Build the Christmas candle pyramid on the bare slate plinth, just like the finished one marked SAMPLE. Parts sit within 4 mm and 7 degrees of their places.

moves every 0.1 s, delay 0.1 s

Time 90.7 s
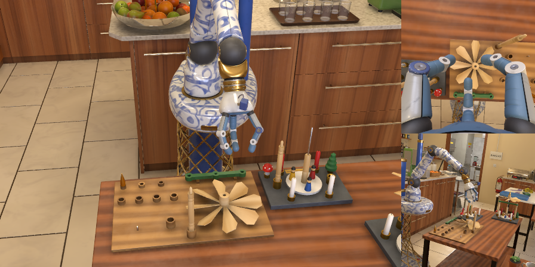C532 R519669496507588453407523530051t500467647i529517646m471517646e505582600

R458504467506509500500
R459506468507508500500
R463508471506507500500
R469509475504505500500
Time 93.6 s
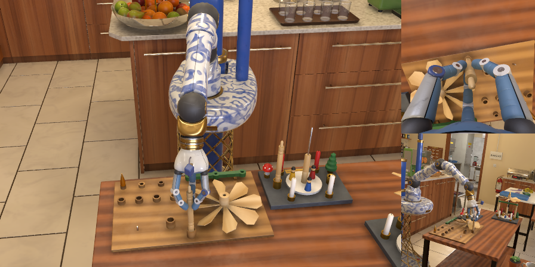C532 R490696473499593463415519550014t500489647i513508647m484509647e497607571

R500488500t500513491i482490488m517490489
R500482500t500520486i473485479m526485481
R502477501t500521486i472485479m528484480
R509474503500498500500i473487480
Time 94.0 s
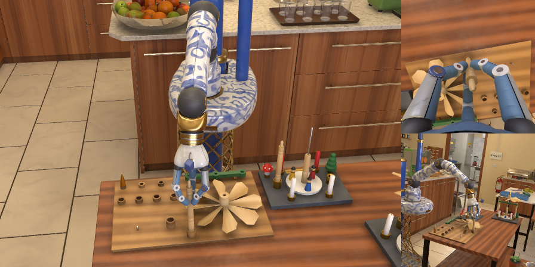C532 R490691473499593463415518550009t500492645i512505646m485508646e497605572

R519474508500496500500t500514491i477488483m519489486
R532476513498495501500
R542480517497494501500t500496505i500501503m497502505
R547483519496492501500
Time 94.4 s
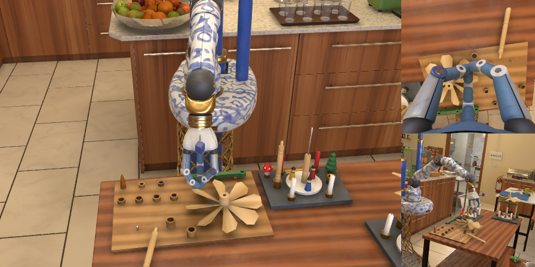C532 R498681476500592462413519545000t500498642i508504644m493505642e501599578

R547486519496492500500t500498504i499500502m498501504
R548488519496492500500t500501501i495498500m503498501
R548489519496491500500i494497499m505497500
R548490519497491500500
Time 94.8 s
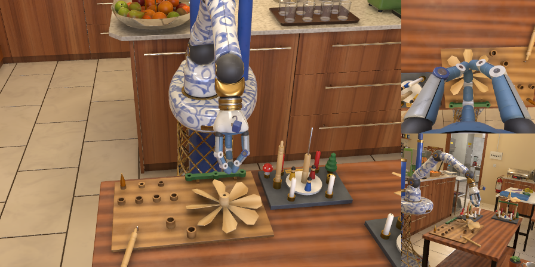C532 R519674485504590456408520533002t500495647i510505648m490506647e508590588

R548490519498490500500t500502499i495498498m505497499
R549491519500490500500t500505498i492496496m506497497
R549490519500490499500t500505497m506497496
R549490519500490499500
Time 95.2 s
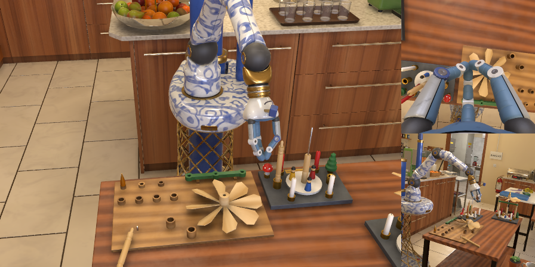C532 R540670494510588454404521519000t500494647i508504648m492505648e513586596

R548491519501490500500
R548492519501490500500
R548492519501490500500t500504498i493497496
R548493520503490501500
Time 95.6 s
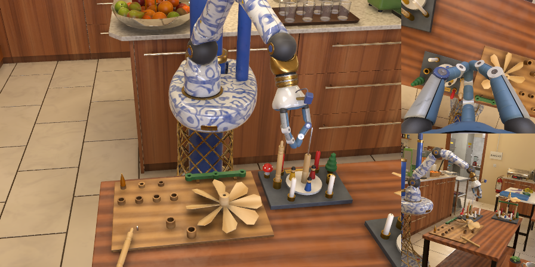C532 R562666502517589457402521504000t500495647i508504648m493505647e518585600

R547496521505490501500
R545502524507490502500m504497497
R541509527508490504500t500503498i494497497e514510493
R533520528507491504500
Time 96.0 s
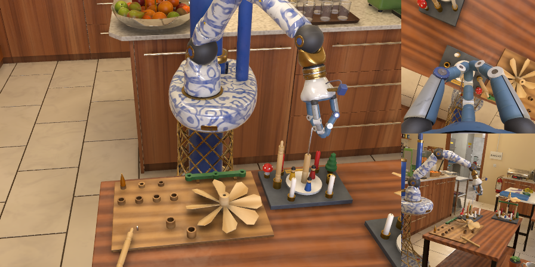C532 R582665513521592466402519491000t500495647i507504648m493505647e525588600

R523531527507492504500
R518535524505493503500
R514533519503495502500i494498497
R510523513502497501500t500503498m504498498
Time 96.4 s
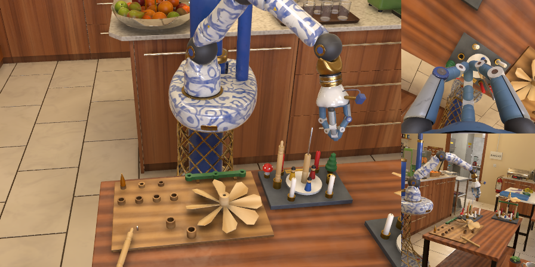C532 R594676525518596477403514481000t500495647i507504648m493505646e531592597

R507513508
R503506503i495498497
hold
hold
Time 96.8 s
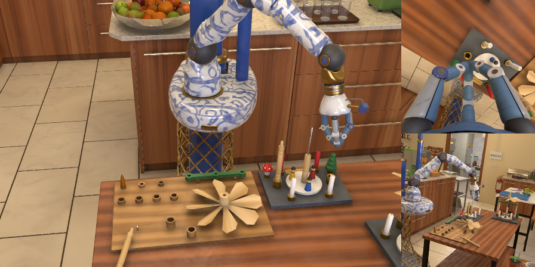C532 R597684529518596479403513478000t500494646i507504648m493505646e533594597

R500499500
hold
Rt500502498
R497498499t500500499i497499498m502499499
R492496498t500491500i504504499m496503500
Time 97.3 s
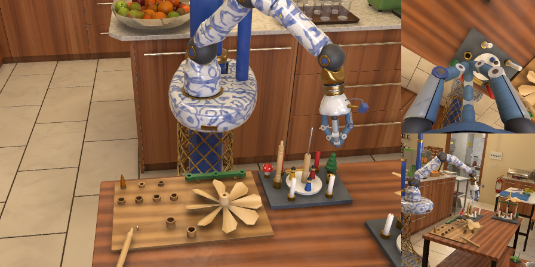C532 R597684529518596479403514478000t500494646i507504647m493505646e533594597

R486488499499499500500t500482501i513509500m488507501
R482476500498499501500t500481500i515510500m486508500
R479464503496500502500t500487500
R477457505496500503500i506503500
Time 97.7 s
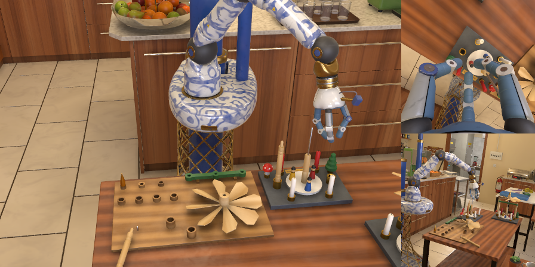C532 R591676528518596477403512477028t500477646i518512647m483511647e529590599

R472459503496499503500t500499500
R466470498496499503500i500499500m499500500
R460484490495499503500
R455496483495499504500t500501500
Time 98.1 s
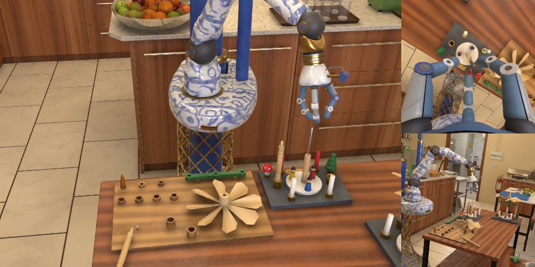C532 R577661528515594470403507475035t500474646i522514647m478513646e521582608

R452505478495500504500
R452511477495500504500i499499500m501499500
R453514476495499504500
R454516476495499504500
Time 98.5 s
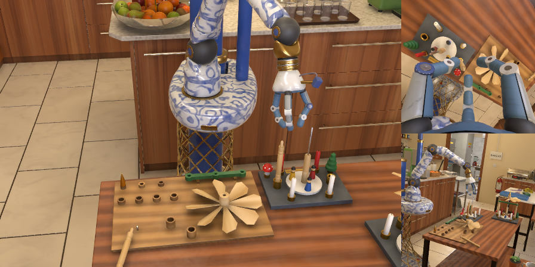C532 R557664518510592463403500474034t500475646i521513647m479512646e514580609

R455517476494499503500
R455517476494499503500
R455517476494500504500
R455518476494500504500
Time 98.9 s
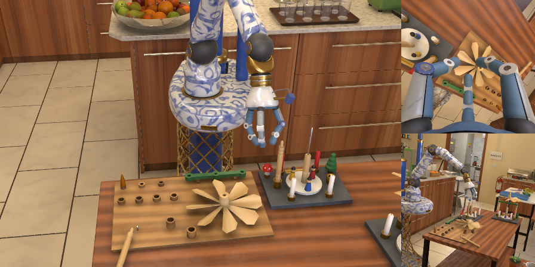C532 R534672505505589455404492473033t500475646i521512647m479512646e510581604

R455518476495499504500
R455517476494499504500
R455517476494500504500
R455518476494500503500
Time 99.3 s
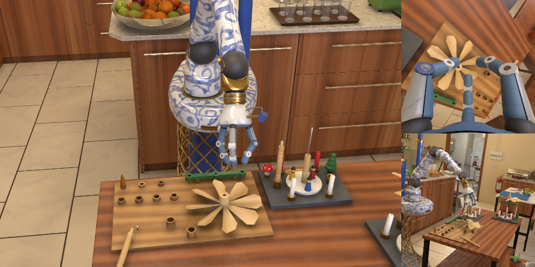C532 R517679495501586448405485473033t500475646i521512647m479512646e506583598

R455518475495499503500
R455518476495499504500
R456518476495500504500
R456518476494500503500
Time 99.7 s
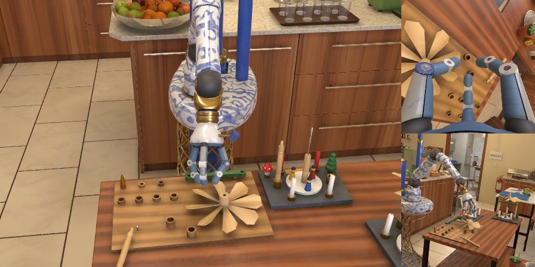C532 R497687484497582442406478473033t500475646i521512647m479512646e499589589

R455518476495499503500
R455518476495499503500
R456518476495499503500
R456518475495500503500
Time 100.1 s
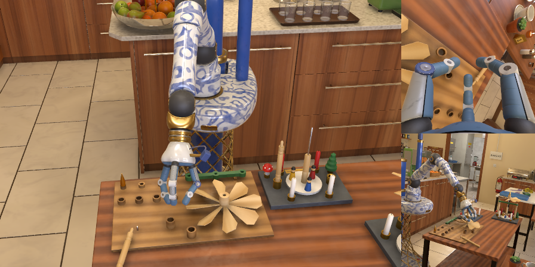C532 R478695473495577437407472474033t500475646i521512647m479512646e488597580

R456519475496500503500
R456519476496499502500
R458518478496499502500
R462517480497500502500
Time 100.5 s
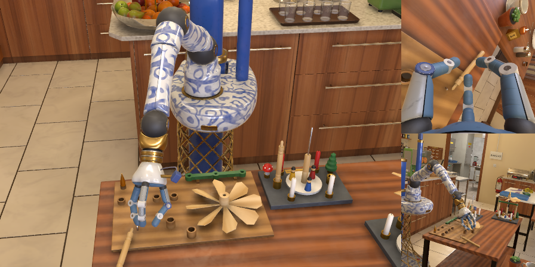C532 R458703462492573433409468476033t500475646i521512647m479512646e475610572

R472514484
R482510489498500501500
R491505494
hold
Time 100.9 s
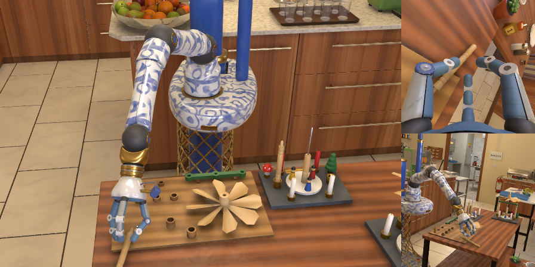C532 R447708456491571431409465477033t500475646i521512647m479512646e466622569

R500500500
hold
hold
R500502500
R499505500
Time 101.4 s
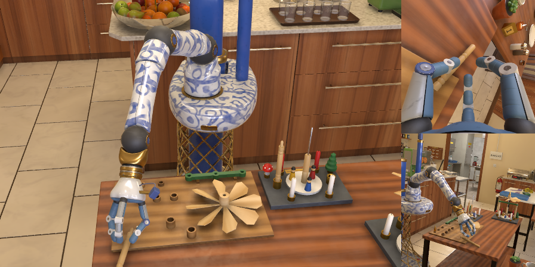C532 R447708456490571430409465477033t500475646i521512647m479512646e466623568

R499509500499500499500
R499512500
R499514500
R499515500
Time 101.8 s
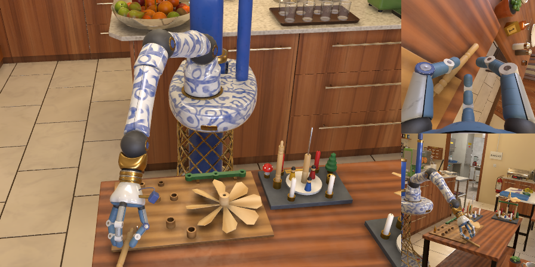C532 R446713456491571430409466477033t500475646i521512647m479512646e465625568

R499514500
R500513501
R501509500
R501506500
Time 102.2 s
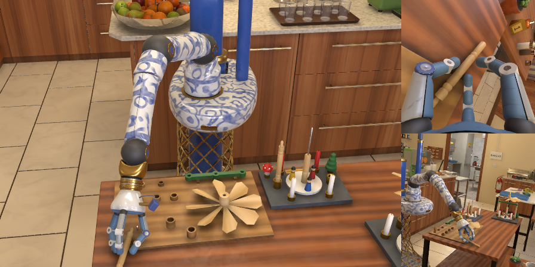C532 R446719456491571430409466477033t500475646i521512647m479512646e464629566

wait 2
R500501500m498500501
hold
Rt500508501i496497500m500499501
Rt500508502m506495501
Rt500508502
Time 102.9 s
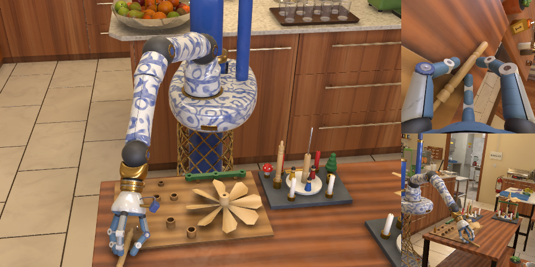C532 R446720456491571430409465477031t500476646i520512647m481512646e464630566

Rt500511499
Rt500511498
Rt500515496m503498500
Rt500515495m503496499
